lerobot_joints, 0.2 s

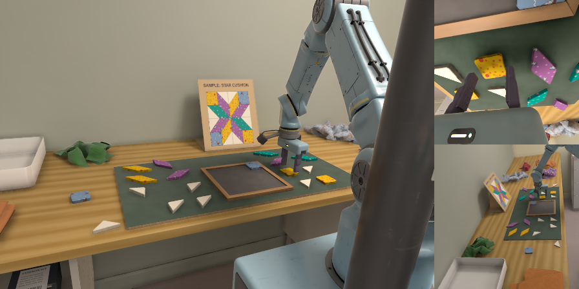R joints 19 44 3 103 -13 38 62, 554 -156 39, 1 0 -100, 100 7 1, 52. Torso joints 434. Base. Camera -214 424 405, 87 -37 -32, -38 -92 4
{"j1.pos": 19.5, "j2.pos": 43.8, "j3.pos": 2.8, "j4.pos": 103.4, "j5.pos": -13.1, "j6.pos": 37.8, "j7.pos": 61.5, "grip.pos": 72, "t1.pos": 434.0, "forward.pos": 0.0, "left.pos": 0.0, "turn_left.pos": 0.0}

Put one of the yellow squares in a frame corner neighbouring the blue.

{"j1.pos": 19.3, "j2.pos": 44.5, "j3.pos": 2.7, "j4.pos": 103.8, "j5.pos": -12.8, "j6.pos": 36.5, "j7.pos": 62.0, "grip.pos": 72, "t1.pos": 434.0, "forward.pos": 0.0, "left.pos": 0.1, "turn_left.pos": 0.0}
